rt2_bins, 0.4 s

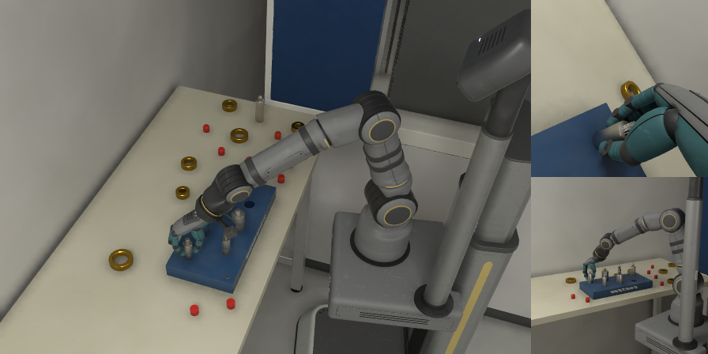R 505 170 63, 0 0 -100, 98 19 0, 15, tips 13 24 105, 20 51 105, 5 52 105. Base. Camera 254 1010 1118, 7 -72 -69, -99 -12 2

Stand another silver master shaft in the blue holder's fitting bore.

0 130 116 155 128 128 125 185 128 122 129 129 132 129 128 133 129 128 128 128
